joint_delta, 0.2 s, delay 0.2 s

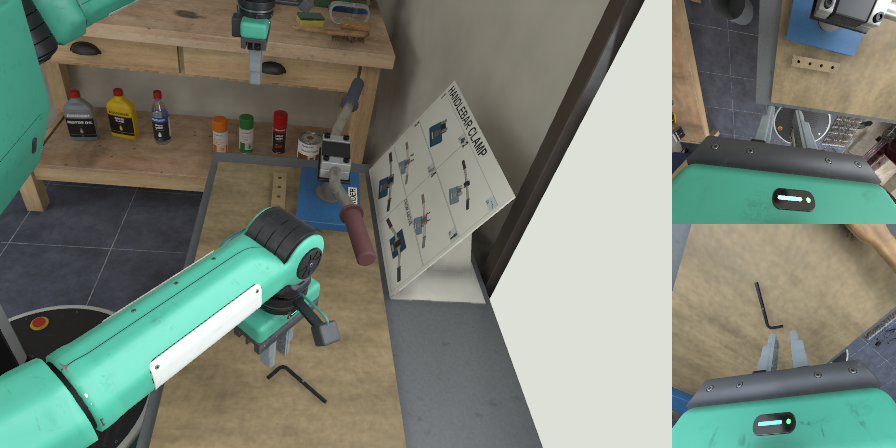R joints 91 52 -89 101 -90 91 -89, 594 -291 104, 0 -1 -100, -67 -74 1, 18. L joints 110 54 -89 111 107 -102 58, 518 262 260, 1 1 -100, -2 -100 -1, 28. Torso joints 563. Base. Camera 588 -690 699, 11 75 -65, 99 -4 13

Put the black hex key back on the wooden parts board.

R528553522559531541508500 L500499500499500500499500
